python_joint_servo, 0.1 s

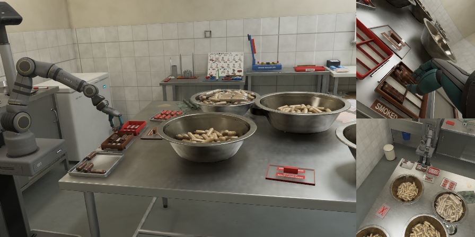R joints -77 19 -60 112 2 24 24, 497 160 939, 0 0 -100, 100 -3 0, 17, tips 13 25 105, 17 54 106, 3 55 105. Torso joints 493. Base. Camera 1177 -1162 1433, -25 92 -30, 97 25 -6
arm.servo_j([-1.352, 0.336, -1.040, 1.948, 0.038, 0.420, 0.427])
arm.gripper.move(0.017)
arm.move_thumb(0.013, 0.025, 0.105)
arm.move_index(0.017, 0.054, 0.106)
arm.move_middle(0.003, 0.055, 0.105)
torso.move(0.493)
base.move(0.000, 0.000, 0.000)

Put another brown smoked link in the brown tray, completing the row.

arm.servo_j([-1.280, 0.342, -0.948, 1.959, 0.081, 0.377, 0.349])
arm.gripper.move(0.003)
arm.move_thumb(0.013, 0.032, 0.103)
arm.move_index(0.017, 0.050, 0.105)
arm.move_middle(0.003, 0.052, 0.105)
